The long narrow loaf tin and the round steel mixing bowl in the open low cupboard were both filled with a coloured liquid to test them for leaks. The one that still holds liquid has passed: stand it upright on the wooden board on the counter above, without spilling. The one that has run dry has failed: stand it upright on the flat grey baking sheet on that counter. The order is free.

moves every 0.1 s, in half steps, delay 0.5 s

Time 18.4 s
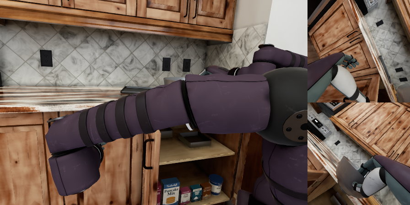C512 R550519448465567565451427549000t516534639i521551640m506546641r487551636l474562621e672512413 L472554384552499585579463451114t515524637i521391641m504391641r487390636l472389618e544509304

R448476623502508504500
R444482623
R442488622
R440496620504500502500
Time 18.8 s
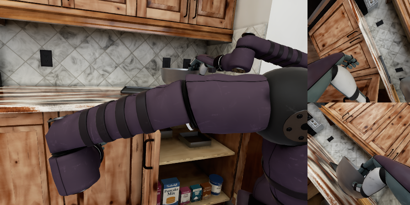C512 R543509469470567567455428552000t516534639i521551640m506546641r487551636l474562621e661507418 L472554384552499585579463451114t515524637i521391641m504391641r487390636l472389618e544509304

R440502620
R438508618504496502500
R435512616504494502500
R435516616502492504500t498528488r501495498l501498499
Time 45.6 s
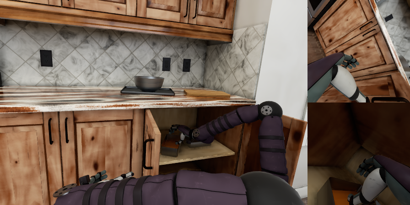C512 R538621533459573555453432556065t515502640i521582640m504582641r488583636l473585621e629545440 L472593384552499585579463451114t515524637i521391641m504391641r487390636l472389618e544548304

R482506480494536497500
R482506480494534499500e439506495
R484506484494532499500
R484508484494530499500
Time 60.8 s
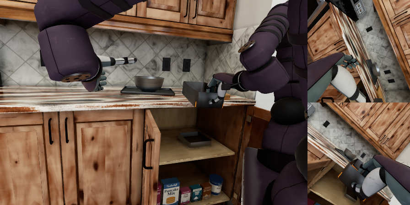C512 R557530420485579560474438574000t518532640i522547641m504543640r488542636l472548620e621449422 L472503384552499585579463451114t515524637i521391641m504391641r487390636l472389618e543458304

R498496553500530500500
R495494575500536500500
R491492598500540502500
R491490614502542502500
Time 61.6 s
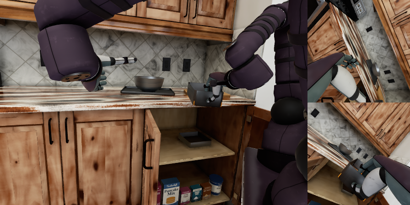C512 R556530430497581559490441580000t518532640i522547641m504543640r488542636l472548620e619450425 L472503384552499585579463451114t515524637i521391641m504391641r487390636l472389618e544458304

R503486627504536502500
R503486627504536502500
R505486628504534500500
R507486628504534500500
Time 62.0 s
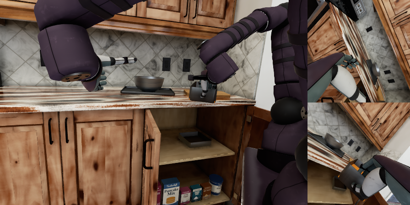C512 R555529451511581557511442581000t518532640i522547641m504543640r488542636l472548620e618451429 L472503384552499585579463451114t515524637i521391641m504391641r487390636l472389618e544458304

R511484628504532500500
R513484625504532500500
R515484625504532498500
R515486627506532497500
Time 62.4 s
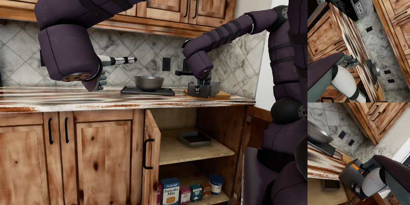C512 R556527473522582553529443577000t518532640i522547641m504543640r488542636l472548620e615452433 L472503384552499585579463451114t515524637i521391641m504391641r487390636l472389618e544458304

R515486627506532497500
R517486627504532498500
R519486627504532498500
R519488627504530498500e428546541
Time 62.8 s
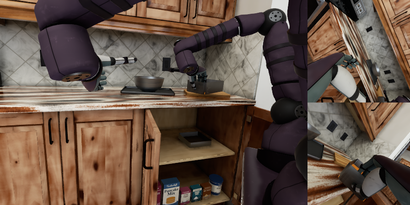C512 R558525495532582547544443570000t518532640i522547641m504543640r488542636l472548620e609455437 L472503384552499585579463451114t515524637i521391641m504391641r487390636l472389618e544458304

R519490627504530498500e425556547
R521492626504530498500e424570555
R523496626504530498500e427586567
R523500622504530498500e431602577
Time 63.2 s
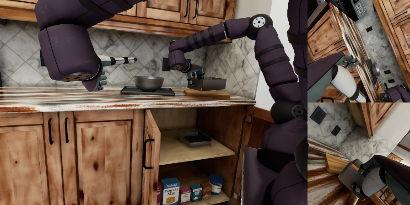C512 R561524517541582540556443560000t518532640i522547641m504543640r488542636l472548620e599460443 L472503384552499585579463451114t515524637i521391641m504391641r487390636l472389618e544458304

R519506612504526498500e439612580
R518510599504524498500e445624581
R515518579504518498500
R513522561504514498500
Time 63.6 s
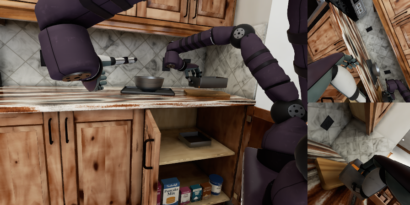C512 R564523539548582531567443548000t518532640i522547641m504543640r488542636l472548620e587471452 L472503384552499585579463451114t515524637i521391641m504391641r487390636l472389618e544458304

R508526537
R505524522502504496500
R503514508502502496500
hold
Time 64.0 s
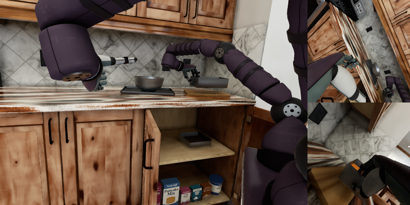C512 R567524556552582524573443537000t518532640i522547641m504543640r488542636l472548620e580485462 L472503384552499585579463451114t515524637i521391641m504391641r487390636l472389618e544458304

R502496498501500494500 L502498498
hold
hold
R502496496
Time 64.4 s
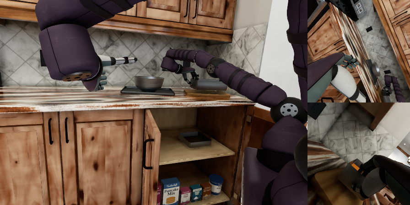C512 R569529564553582521576443532000t518531640i522547641m504543640r488542636l472548620e577500471 L472503384552499585579463451114t515524637i521391641m504391641r487390636l472389618e544458304

R502500496499500494500
R502504496
R502508496
R502510498
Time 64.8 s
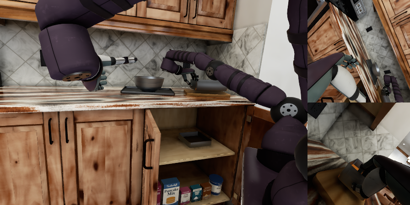C512 R569530565554582521575442532000t518532640i522547641m504543640r488542636l472548620e576503472 L472503384552499585579463451114t515524637i521391641m504391641r487390636l472389618e544458304

R502510498
R502510496
R502510496
R502508496
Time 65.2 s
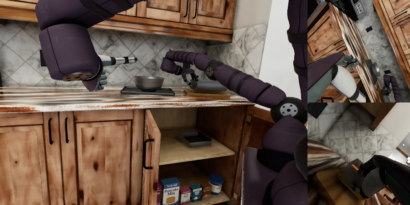C512 R569531565555581520575442532000t518532640i522547641m504543640r488542636l472548620e576503472 L472503384552499585579463451114t515524637i521391641m504391641r487390636l472389618e544458304

R502508498
R502510498
R502496498
hold
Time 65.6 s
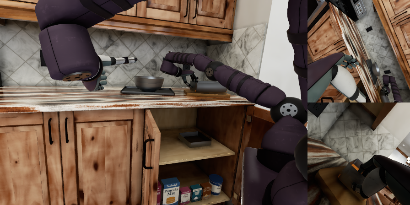C512 R569534565555581520575442532000t518532640i522547641m504543640r488542636l472548620e576503472 L472503384552499585579463451114t515524637i521391641m504391641r487390636l472389618e544458304

hold
hold
hold
hold
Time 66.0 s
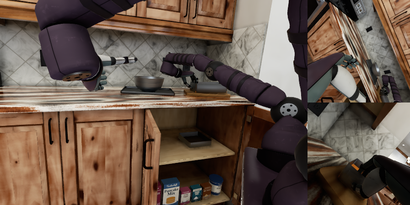C512 R569535565555581520575442532000t517532639i522548641m504544640r488542636l472549620e576503472 L472503384552499585579463451114t515524637i521391641m504391641r487390636l472389618e544458304

R502498496500500500500t500527490i497484493m500493496l501498500
Rt500511497i499494497m500497498r500499499l500499500
Rt500499500i499501500m500501500r500501500l500501500
R502498498502500498500t500497500i499503500m500503500r500503500l500502500
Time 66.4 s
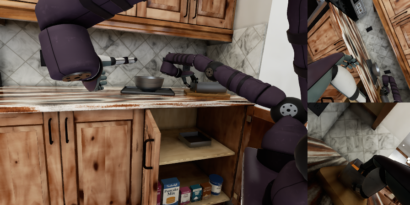C512 R569535565555581520575442532000t518532639i522547641m504543640r488542636l472549620e576504472 L472503384552499585579463451114t515524637i521391641m504391641r487390636l472389618e544458304

Rt500496500i500504500m500505500r500505500l500506500
Rt498486499i500512498m500522502r500521501l499518500
Rt498475499i499525499m501524500r499525501l500527500
Rt498472500i499529500m501531499r500533499l500532500
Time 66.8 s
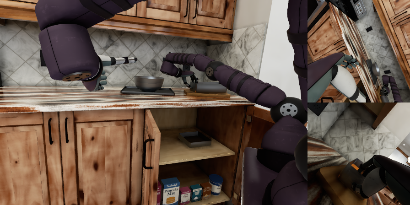C512 R569535565554582519575443532000t518531640i524548641m503543640r488542636l472548621e576503472 L472503384552499585579463451114t515524637i521391641m504391641r487390636l472389618e544458304

R502498498t499480500i499525500m500519499r501521499l501523500
Rt499491500m500515500r501513499l501512499
Rt499494500r500507500
Rt499494500
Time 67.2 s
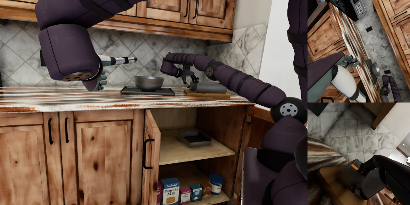C512 R569535565554582520575442532024t517520639i523558640m504560642r487558637l471563621e576503472 L472503384552499585579463451114t515524637i521391641m504391641r487390636l472389618e544458304

hold
Rt499493499
Rt499492499
hold
